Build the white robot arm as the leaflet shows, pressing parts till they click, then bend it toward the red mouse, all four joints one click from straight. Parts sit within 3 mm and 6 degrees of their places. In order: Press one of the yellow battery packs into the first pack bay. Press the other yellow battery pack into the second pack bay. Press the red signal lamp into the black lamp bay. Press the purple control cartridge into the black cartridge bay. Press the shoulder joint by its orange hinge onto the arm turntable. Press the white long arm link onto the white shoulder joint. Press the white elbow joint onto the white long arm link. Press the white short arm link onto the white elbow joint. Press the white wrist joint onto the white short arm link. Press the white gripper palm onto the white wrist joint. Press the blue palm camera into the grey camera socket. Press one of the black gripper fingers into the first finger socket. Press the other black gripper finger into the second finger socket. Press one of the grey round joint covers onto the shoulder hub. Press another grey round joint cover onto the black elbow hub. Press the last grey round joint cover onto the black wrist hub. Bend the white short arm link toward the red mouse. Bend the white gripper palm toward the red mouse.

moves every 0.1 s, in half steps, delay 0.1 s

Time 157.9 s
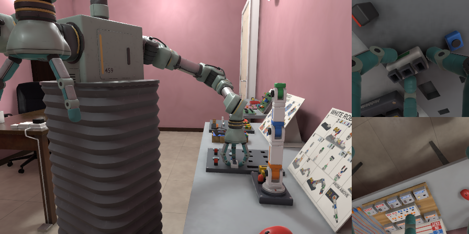C511 R442516356500600500590500543142t500418647i571541647m429541647e374471345 L562594489500600500517500599036t500529645i522488644m479488644e549507552

Lt500497503i498500504m503501503
Li497501504m505502503
Lt500495500i496502500m506503500
hold
Lt500499498i497502496m503502497
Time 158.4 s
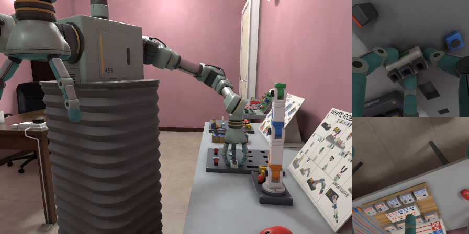C511 R442516356500600500590500543142t500418647i571541647m429541647e374471345 L562594489500600500517500599036t500527648i523487648m479488648e549507552

Lt500498498i496502496m504503496
Lt500498498i495503496m505504496
Lt500497498m506504496
Lt500496499i495503499m507503498
Lt500495500i494502501m508503499
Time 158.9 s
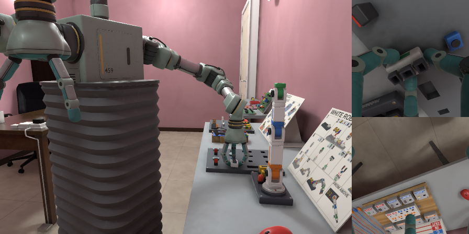C511 R442516356500600500590500543142t500418647i571541647m429541647e374471345 L562594489500600500517500599034t500527646i522488645m480489645e549507552

hold
hold
hold
L498484501
L498468501
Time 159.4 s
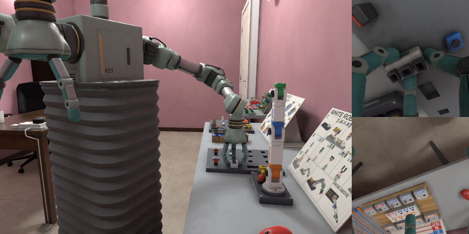C511 R442516356500600500590500543142t500418647i571541647m429541647e374471345 L562594489500600500517500599034t500526647i522488648m480488647e549507552

L500450503
L500436500
L500418500
L500400497
L501386494
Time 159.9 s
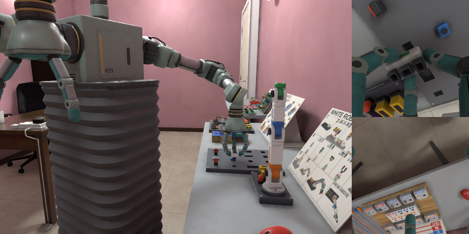C511 R442516356500600500590500543142t500418647i571541647m429541647e374471345 L562580489500600500517500599034t500526647i522488648m480488647e550501555

L501378492
L502374486
L504374482
L508376474
L509378468503502500500
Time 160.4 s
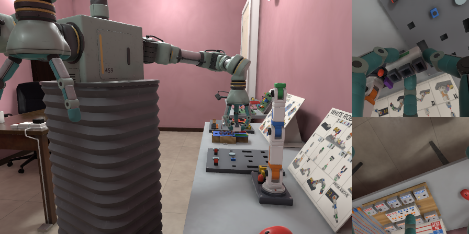C511 R442516356500600500590500543142t500418647i571541647m429541647e374471345 L563552485500600499517501599034t500526647i522488648m480488647e552488556

L512380459
L513384450
L516390441
L518396434
L521402424
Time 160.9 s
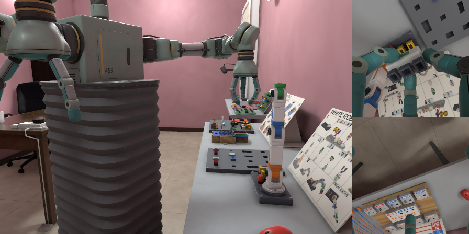C511 R442516356500600500590500543142t500418647i571541647m429541647e374471345 L566525474500600501518499598034t500526647i522488648m480488647e557473545

L523410418
L525420409
L528426404
L529430401
L529434401
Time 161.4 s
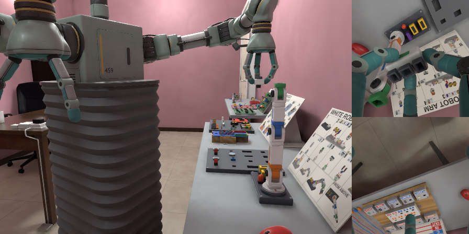C511 R442516356500600500590500543142t500418647i571541647m429541647e374471345 L573505453499600501517499598034t500526647i522488648m480488647e559459523

L529444401
L528460407
L520490430
L512518459
L506524488
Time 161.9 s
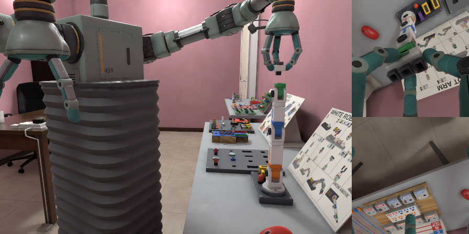C511 R442516355500600500590500543142t500418647i571541647m429541647e374471345 L579497431499600501518499598034t500526647i522488648m480488647e554452497

hold
L499500506
L498498504499500498500
hold
hold
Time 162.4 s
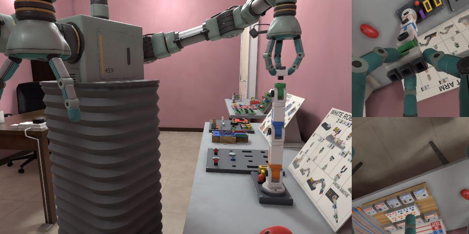C511 R442516356500600500590500543142t500418647i571541647m429541647e374471345 L579500430500600501518499598034t500526647i522488648m480488647e554454495

L501502504501498502500
L502506506
L499508506500498503500
L499506506
L498504504
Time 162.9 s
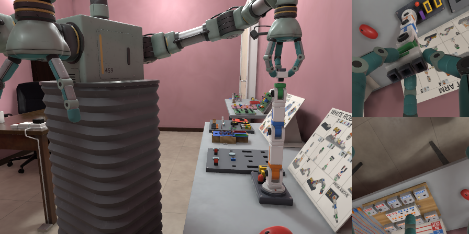C511 R442516356500600500590500543142t500418647i571541647m429541647e374471345 L580501430499600501516499599034t500526647i522488648m480488647e554455495

L498504504
L498506504
L500508503
L500508503
L500508503
